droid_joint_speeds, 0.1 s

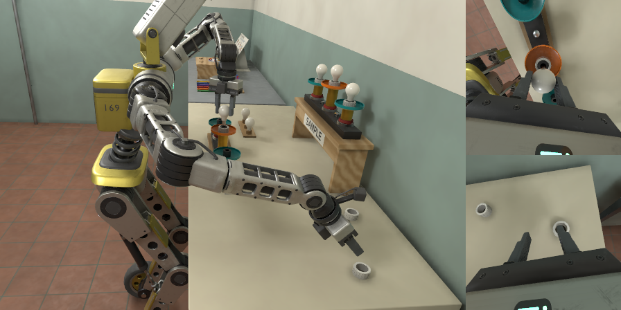R joints 75 75 -87 75 -82 37 -14, 559 -504 69, 65 10 -75, 15 -99 0, 53. L joints 127 31 -105 126 -61 77 147, 295 77 201, 0 0 -100, 87 -50 0, 43. Torso joints 377. Base. Camera 153 -1155 618, 13 89 -43, 99 -12 7

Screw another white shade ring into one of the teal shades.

[-0.07, -0.29, -0.02, -0.55, -0.06, -0.06, 0.19, 0.52, 0.00, 0.01, 0.00, 0.01, 0.00, 0.00, 0.00, 0.66, 0.000, 0.000, 0.000, 0.00]
